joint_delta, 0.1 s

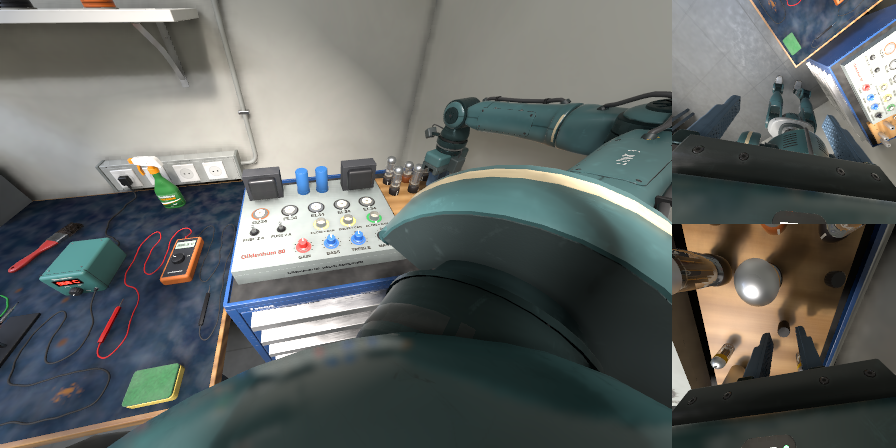R joints 71 112 -84 89 98 -79 -5, 217 -662 72, 0 0 -100, -32 -95 0, 31. L joints 162 21 -125 74 -28 110 -137, 360 142 490, 0 0 -100, 0 -100 0, 110. Torso joints 487. Base. Head -49 44. Camera 82 -62 458, 46 -54 -70, -76 -65 0

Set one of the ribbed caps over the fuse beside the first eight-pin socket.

R498497487498501514500500 L500499500500500500500500 B500500500 E501500
